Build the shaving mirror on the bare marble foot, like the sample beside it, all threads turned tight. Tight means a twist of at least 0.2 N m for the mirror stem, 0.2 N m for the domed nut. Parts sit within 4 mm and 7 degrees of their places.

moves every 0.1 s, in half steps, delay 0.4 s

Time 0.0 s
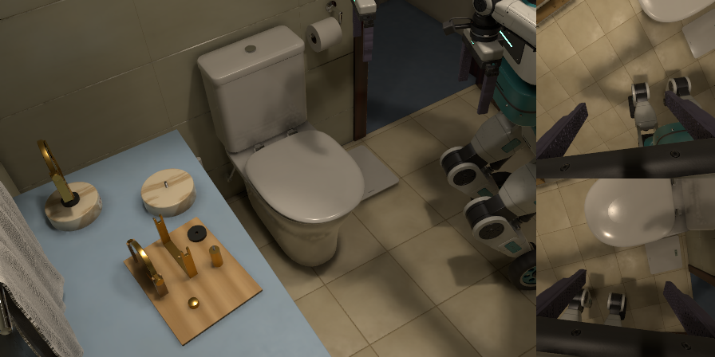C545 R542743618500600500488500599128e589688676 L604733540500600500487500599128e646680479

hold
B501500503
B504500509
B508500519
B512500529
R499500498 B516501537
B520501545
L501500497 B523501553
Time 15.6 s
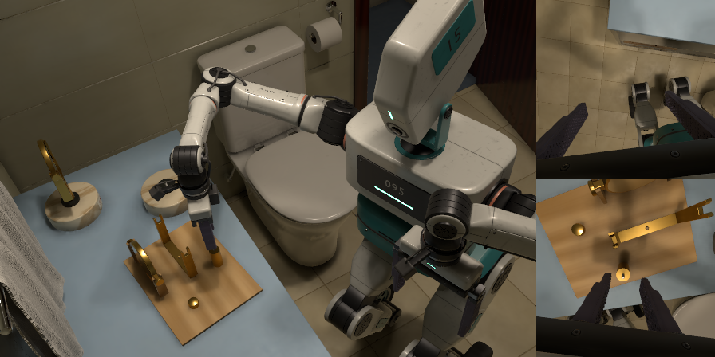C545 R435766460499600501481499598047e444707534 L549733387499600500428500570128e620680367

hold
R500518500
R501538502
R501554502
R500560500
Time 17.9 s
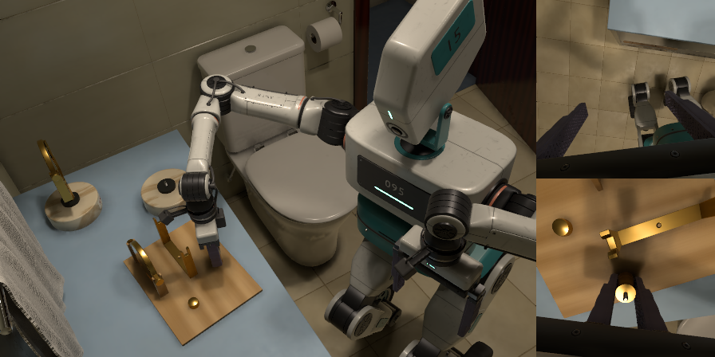C545 R435783460500600500481500598026e443713534 L549733387500600500428500570128e620680367

R446476583e524512557
R445478585e524514551
R445478585e522516543
R445480585e521516536
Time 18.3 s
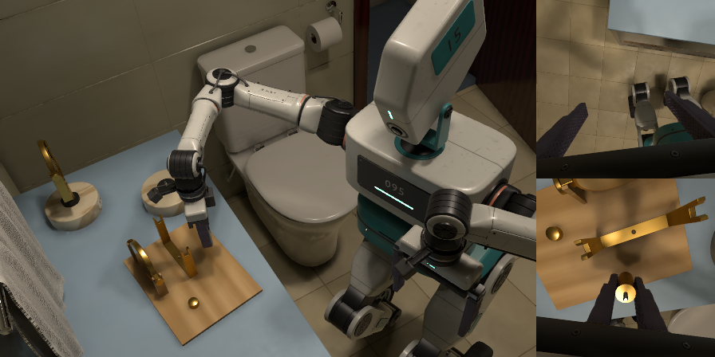C545 R429774469500600500481500598026e445713541 L549733387499600500428500570128e620680367

R444478583e521510530
R444478583
R447476584
R447478584
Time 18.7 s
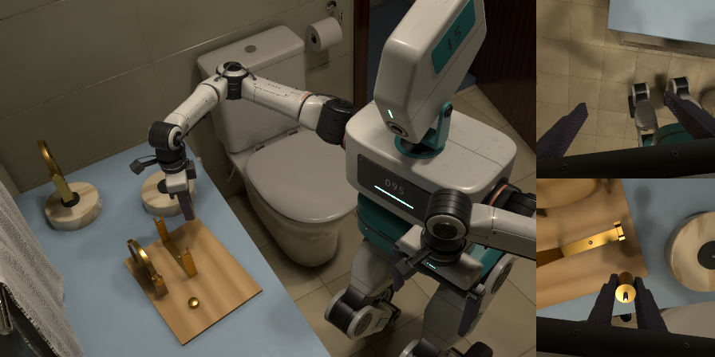C545 R415769491500600500481500598026e451717555 L549733387499600500428500570128e620680366

R448486577
R454500568
R467514548
R484528523
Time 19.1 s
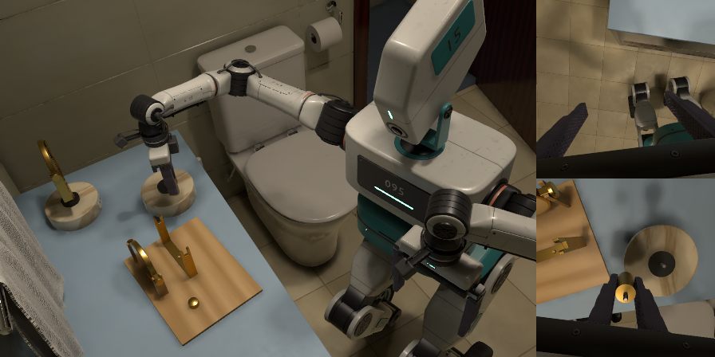C545 R405765507500600500481500598026e454719559 L549733387499600500428500570128e620680367

R494526507
R498512501500500500500
hold
hold
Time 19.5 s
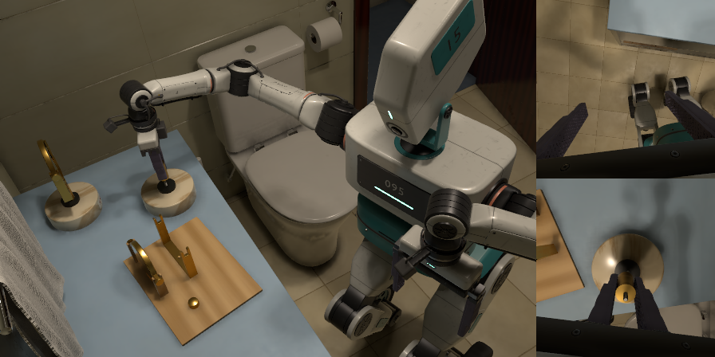C545 R396768520500600500481500598026e456721561 L549733387499600500428500570128e620680367

hold
R499498498
R499500498
R500504500
R500506500
R502508499
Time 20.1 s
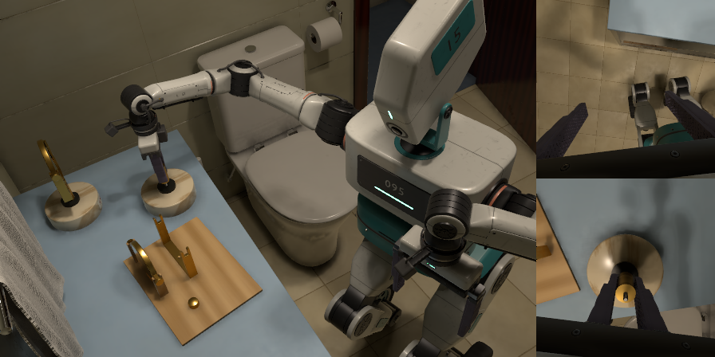C545 R396770520500600500481500598026e456721561 L549733387499600500428500570128e620680367

R502508499
R500508500
R500508500
R500504500
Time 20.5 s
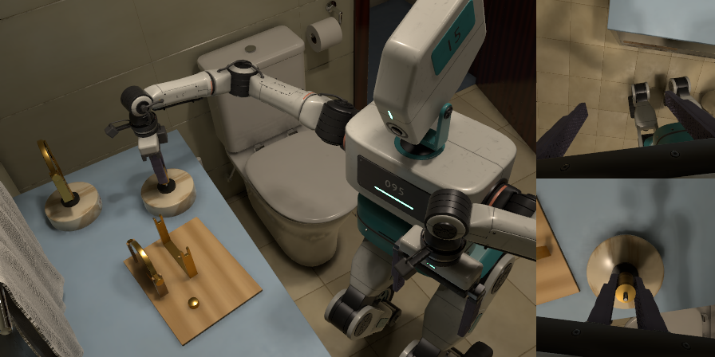C545 R395771520500600500481500598026e456721561 L549733387499600500428500570128e620680367

hold
hold
R497502499500546500500
R497502499500592500500
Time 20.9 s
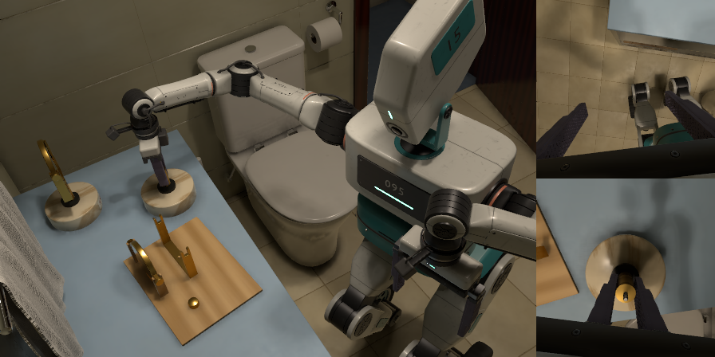C545 R396773520500600500481500598027e456722561 L549733387499600500428500570128e620680367

R497502499500608500500
R497502499500610500500
R497502499500610500500
R497502499500610500500
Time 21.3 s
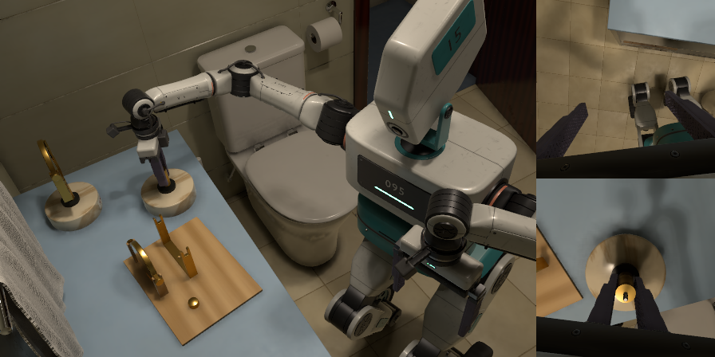C545 R396773520500600500515500599026e456722561 L550733387499600500428500570128e620680367

R497502499500610500500
R497502499500610500500
R497502499500610500500
R497502499500610500500
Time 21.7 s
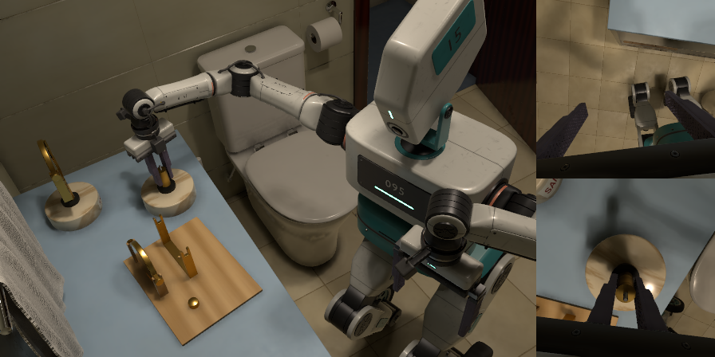C545 R396773520500600500576500564026e456722561 L550733387499600500428500570128e620680367

R497502499500610500500
R497502499500612500500
R497502499500612500500
R497502499500610500500
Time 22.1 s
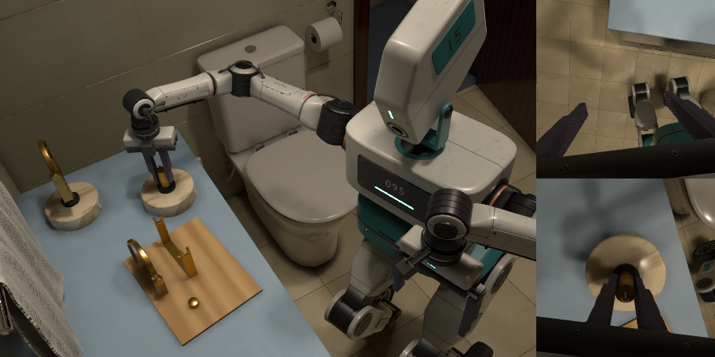C545 R396773520500600500599500487026e456722562 L550733387499600500428500570128e620680367

R497502499500610500500
R497502499500610500500
R497502499500610500500
R497502499500610500500
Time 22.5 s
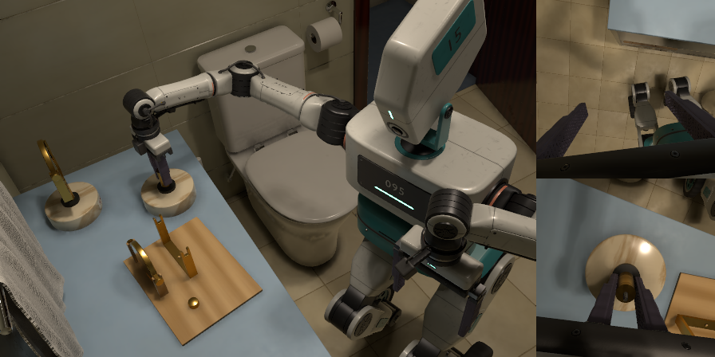C545 R396773520500600500548500412026e456722562 L550733387499600500428500570128e620680367

R497502499500610500500
R497502499500610500500
R497502499500612500500
R497502499500612500500
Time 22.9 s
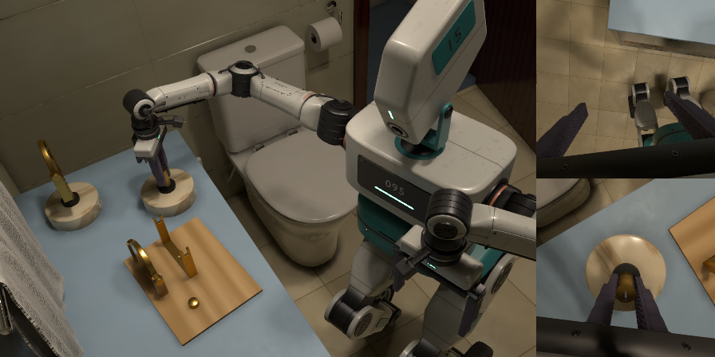C545 R396773520500600500468500405026e456722562 L550733387499600500428500570128e620680367

R497502499500610500500
R497502499500610500500
R497502499500610500500
R497502499500604500511
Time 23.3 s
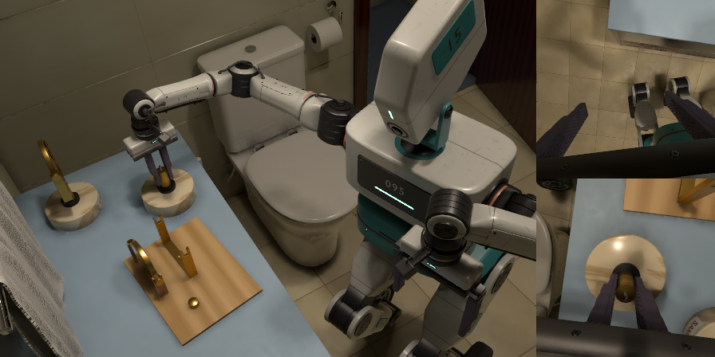C545 R396773520500600500408500460026e456723561 L550733387499600500428500570128e620680367

R497502499500572500500
R497502499500534500500
R500502500500512500500
hold
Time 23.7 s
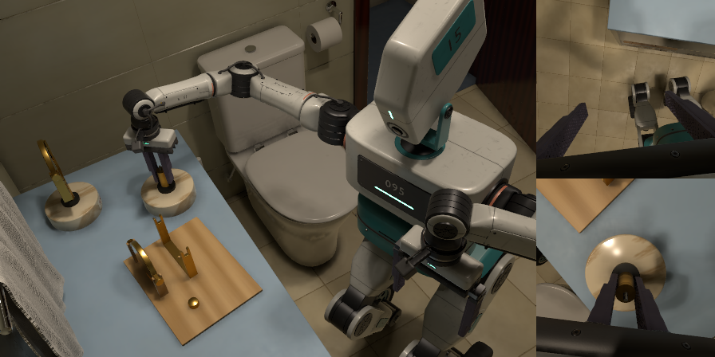C545 R396773520500600500405500531026e456723561 L550733387499600500428500570128e620680367

hold
hold
hold
hold
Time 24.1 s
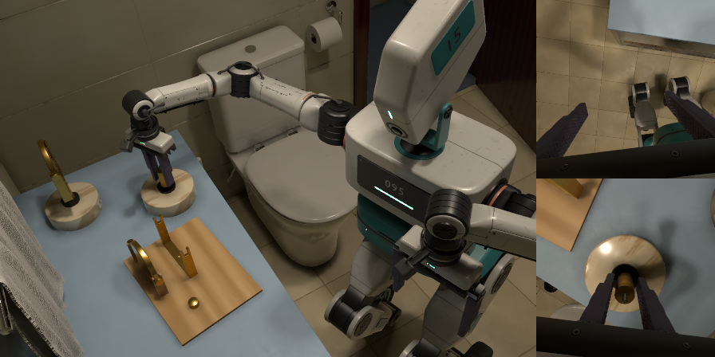C545 R396773520500600500415500553037e456723561 L549733387499600500428500570128e620680367

R500500500500452500500
R500500500500402500500
R500500500500384500500
R500500500500384500500
R500500500500384500500
R500500500500382500500
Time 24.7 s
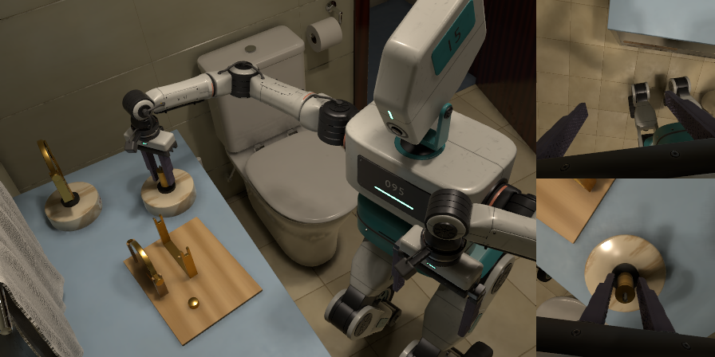C545 R396773520500600500402500519037e456723561 L549733387499600500428500570128e620680367

R500500500500382500500
R500500500500384500500
R500500500500384500500
R500500500500384500500
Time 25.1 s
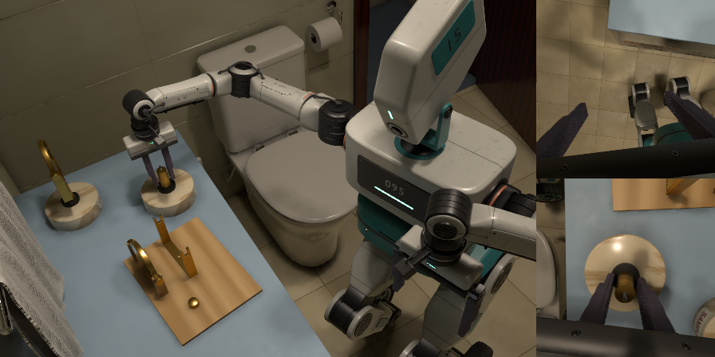C545 R396773520500600500423500436037e456723561 L549733387499600500428500570128e620680367

R500500500500384500500
R500500500500384500500
R500500500500384500500
R500498500500382500500
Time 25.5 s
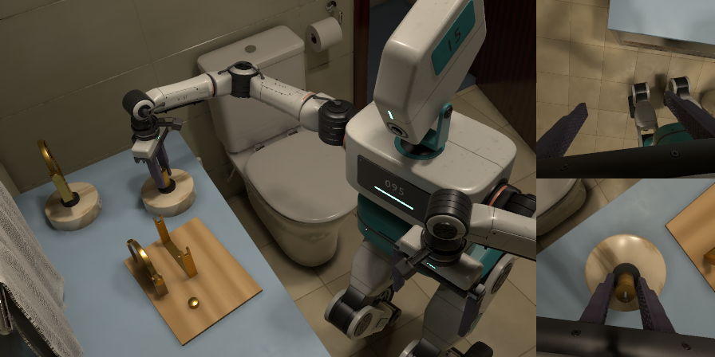C545 R396773520500600500501500400037e456723561 L549733387499600500428500570128e620680367

R500498500500382500500
R500500500500384500500
R500500500500384500500
R500500500499384498500
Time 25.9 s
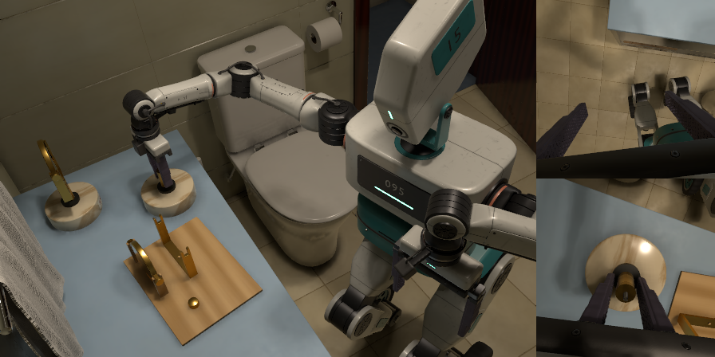C545 R396773520500600500571500430037e456723561 L549733387499600500428500570128e620680367

R500500500499384498500
R500500500500384500500
R500500500500384500500
R500500500500382500500
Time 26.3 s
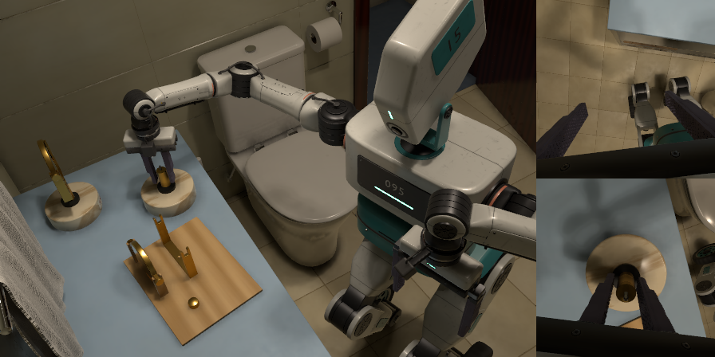C545 R396773520500600500599500511037e456723562 L549733387499600500428500570128e620680367

R500500500500382500500
R500500500500390500463
R500500500500426500500
R500500500500466500500
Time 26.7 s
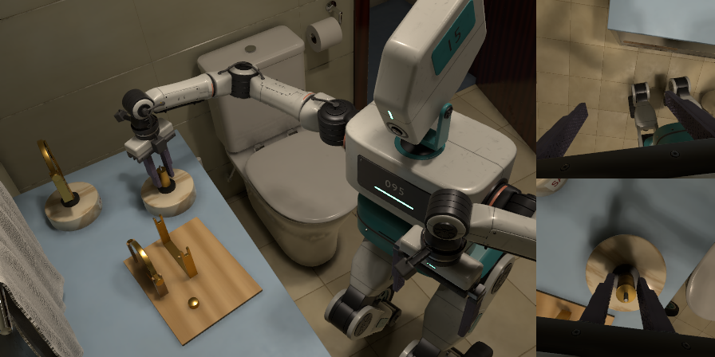C545 R396773520500600500554500584037e456723561 L549733387499600500428500570128e620680367

R500500500500488500500
hold
hold
hold
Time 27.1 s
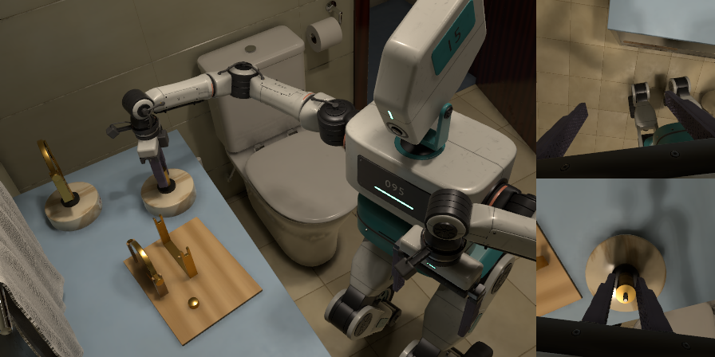C545 R396773520500600500488500599027e456723561 L549733387499600500428500570128e620680367

hold
R500500500500546500500
R500500500500592500500
R500500500500608500500
R500500500500608500500
R499500498500608500500
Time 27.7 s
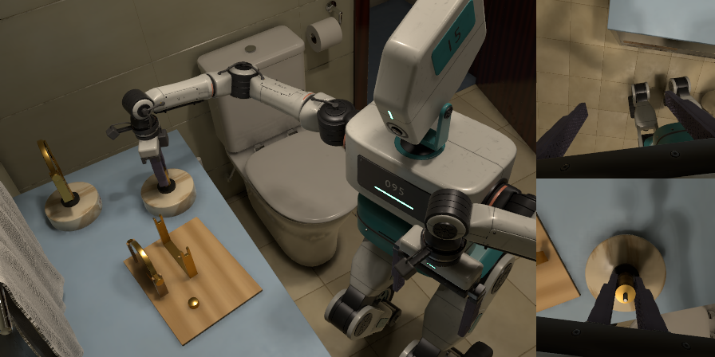C545 R396773520500600500487500599027e456723561 L549733387499600500428500570128e620680367

R499500498500608500500
R499500498500608500500
R499500498500608500500
R499500498500608500500
